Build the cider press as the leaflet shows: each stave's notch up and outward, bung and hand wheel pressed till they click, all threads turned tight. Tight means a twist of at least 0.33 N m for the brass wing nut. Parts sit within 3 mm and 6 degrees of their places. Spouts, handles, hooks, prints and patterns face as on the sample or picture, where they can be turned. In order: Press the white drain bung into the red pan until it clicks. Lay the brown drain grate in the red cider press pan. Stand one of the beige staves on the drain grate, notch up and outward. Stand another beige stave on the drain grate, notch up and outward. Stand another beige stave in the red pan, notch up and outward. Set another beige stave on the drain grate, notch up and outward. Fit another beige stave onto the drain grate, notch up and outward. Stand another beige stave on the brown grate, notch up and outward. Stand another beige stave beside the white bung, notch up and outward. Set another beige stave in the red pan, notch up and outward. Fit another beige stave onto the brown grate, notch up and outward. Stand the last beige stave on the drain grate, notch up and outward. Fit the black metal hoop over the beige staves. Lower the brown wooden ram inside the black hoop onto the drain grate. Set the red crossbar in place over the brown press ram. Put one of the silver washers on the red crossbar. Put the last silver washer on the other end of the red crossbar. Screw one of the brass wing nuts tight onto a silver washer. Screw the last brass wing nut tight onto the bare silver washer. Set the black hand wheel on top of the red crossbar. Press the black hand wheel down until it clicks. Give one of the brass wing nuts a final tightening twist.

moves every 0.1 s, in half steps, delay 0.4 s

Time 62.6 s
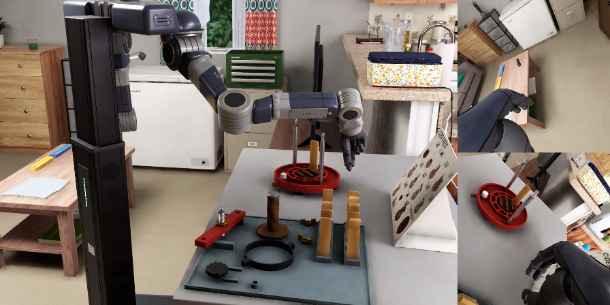C519 R593632607512599498524499597020t515529624i523564626m506564626r490540566l479539560e508584577 L392618784506600493521492403096t515512623i521394624m504394625r487393622l472396602e403627719

hold
hold
R497498500
R497500500
R499510502e503496500
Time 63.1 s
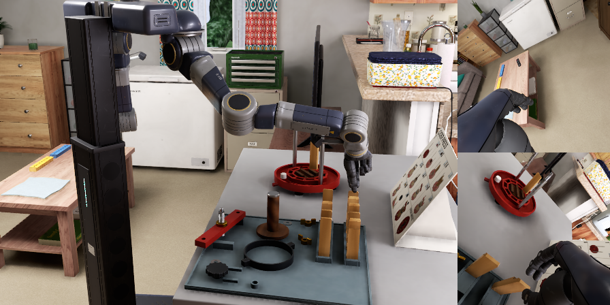C519 R594643595515599498520499598020t515529624i523564626m506564626r490540566l479539560e510585579 L393618784506600493521492403096t515512623i521394624m504394625r487393622l472396602e403627719

R499520502
R497520500
R496518502t500505500i500495500m500495500
R497514500i500494500m500494500
R498508499t500505500i500494500m500494500
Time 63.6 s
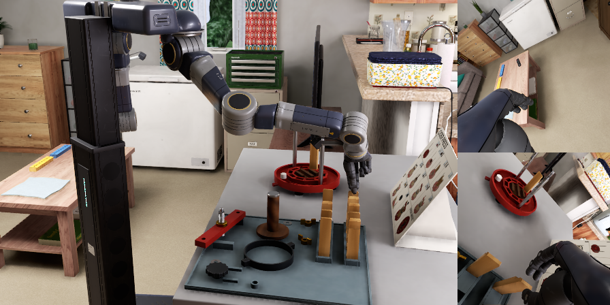C519 R594645595515599497520500598020t515529624i523564626m506564626r490540566l479539560e510585579 L392618784506600493521492403096t515512623i521394624m504394625r487393622l472396602e403627719

R497502500t500505500i500494500m500494500
Rt500505500i500494500m500494500
Rt500505500i500493500m500494500
Rt500504498i500497498m500497498
R498496499t501511496i499495497m500496497r500500498l500501498
